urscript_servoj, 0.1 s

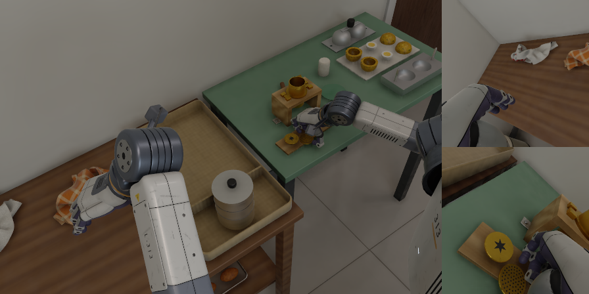R joints -35 28 43 117 26 -68 28, 293 -578 7, 0 0 -100, 70 -71 0, 31, tips 15 15 108, 16 79 108, 6 43 74, -10 40 66, -21 39 60. L joints 91 1 -61 71 46 -100 57, 638 -58 370, 0 0 -100, -100 0 0, 96, tips 15 12 123, 21 -106 124, 4 -106 125, -13 -107 122, -28 -104 102. Torso joints 724. Base. Camera 355 284 965, 16 -64 -75, -99 -13 -10
servoj([-0.6062, 0.4847, 0.7517, 2.0435, 0.4589, -1.1819, 0.4813]) # right
rq_move(174) # right
set_thumb([0.015, 0.015, 0.108]) # right
set_index([0.016, 0.079, 0.108]) # right
set_middle([0.006, 0.043, 0.074]) # right
set_ring([-0.010, 0.040, 0.066]) # right
set_little([-0.021, 0.039, 0.060]) # right
servoj([1.5866, 0.0211, -1.0651, 1.2465, 0.8098, -1.7452, 0.9885]) # left
rq_move(0) # left
set_thumb([0.015, 0.012, 0.123]) # left
set_index([0.021, -0.106, 0.124]) # left
set_middle([0.004, -0.106, 0.125]) # left
set_ring([-0.013, -0.107, 0.122]) # left
set_little([-0.028, -0.104, 0.102]) # left
set_torso([0.724])
set_base([0.000, 0.000, 0.0000])

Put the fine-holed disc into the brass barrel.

servoj([-0.6033, 0.4807, 0.7447, 2.0338, 0.4525, -1.1701, 0.4784]) # right
rq_move(173) # right
set_thumb([0.015, 0.015, 0.107]) # right
set_middle([0.006, 0.043, 0.075]) # right
set_little([-0.021, 0.039, 0.059]) # right
servoj([1.5869, 0.0202, -1.0655, 1.2451, 0.8097, -1.7449, 0.9883]) # left
set_base([0.000, 0.000, -0.0001])
